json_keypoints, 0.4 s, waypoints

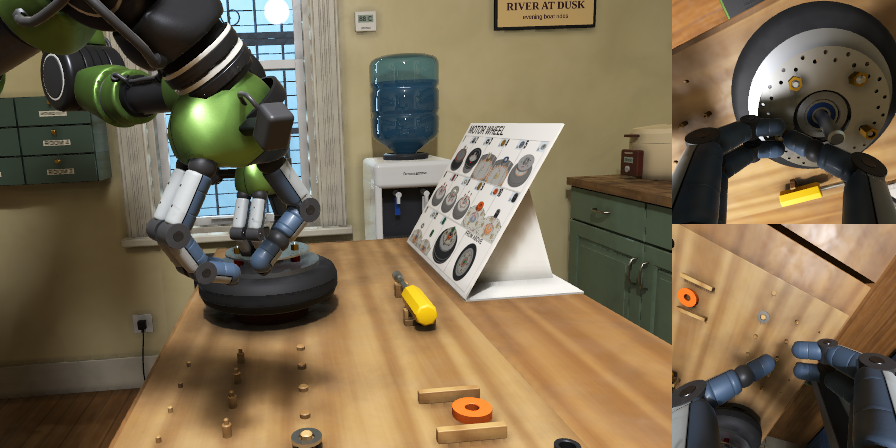R 444 -382 169, 0 0 -100, -85 -52 0, 16, tips 0 -17 130, 12 16 131, -12 16 131. L 447 -51 106, 0 0 -100, 45 89 0, 0, tips 0 8 129, 12 -8 130, -12 -6 129. Base. Camera 486 -800 284, 7 98 -18, 100 -8 -4
{"right": {"points": [444.7, -381.6, 289.0, 459.7, -372.2, 169.0, 429.2, -390.9, 169.0], "thumb": [0.0, -17.2, 129.6], "index": [11.5, 15.6, 130.6], "middle": [-11.5, 15.7, 130.8]}, "left": {"points": [447.0, -50.3, 226.1, 451.7, -41.7, 106.1, 442.7, -59.6, 106.2], "thumb": [0.0, 8.4, 128.6], "index": [11.5, -7.8, 130.1], "middle": [-11.5, -5.8, 129.4]}, "base": [0.0, 0.0, 0.000]}

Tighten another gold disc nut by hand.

{"right": {"points": [445.0, -382.0, 288.9, 460.2, -372.5, 168.8, 429.1, -391.6, 168.9], "thumb": [0.0, -16.7, 129.9], "index": [11.5, 15.5, 130.7], "middle": [-11.5, 16.0, 130.9]}, "left": {"points": [448.2, -52.3, 223.4, 457.0, -48.9, 103.3, 438.3, -55.9, 103.4], "thumb": [0.0, 2.7, 124.9], "index": [11.5, -3.2, 127.6], "middle": [-11.5, -2.8, 127.6]}, "base": [-0.1, 0.0, 0.000]}
